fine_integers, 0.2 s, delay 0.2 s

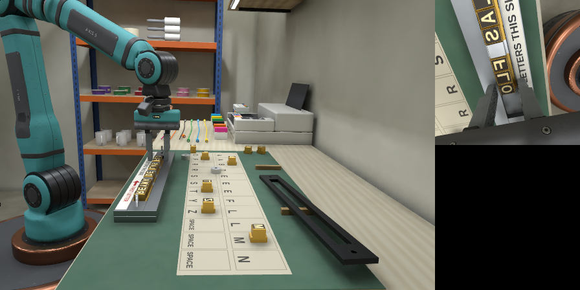R 468 -95 46, 0 0 -100, -97 -25 0, 31. Camera 777 -855 263, -19 96 -22, 98 20 3
46759,-9472,4610,-24840,19185,40,3065

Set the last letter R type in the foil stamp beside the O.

47000,-9271,5901,-24848,19192,45,3206
